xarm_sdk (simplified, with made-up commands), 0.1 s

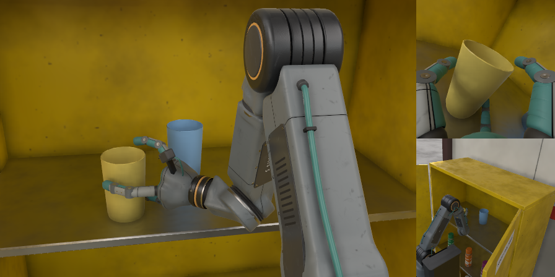R 266 -507 85, 79 -61 -1, -61 -79 -4, 114, tips 0 -64 147, 57 33 147, -56 33 147. Camera 263 258 459, -18 -91 -37, -98 19 2
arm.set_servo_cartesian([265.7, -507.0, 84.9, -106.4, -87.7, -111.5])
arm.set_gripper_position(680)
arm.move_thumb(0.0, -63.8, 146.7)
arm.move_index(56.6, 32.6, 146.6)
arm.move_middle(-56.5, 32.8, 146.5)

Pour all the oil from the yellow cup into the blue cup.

arm.set_servo_cartesian([266.2, -507.7, 81.7, -106.5, -87.7, -111.5])
arm.set_gripper_position(598)
arm.move_thumb(0.0, -64.1, 146.7)
arm.move_index(46.4, 26.8, 146.6)
arm.move_middle(-50.2, 29.1, 146.5)
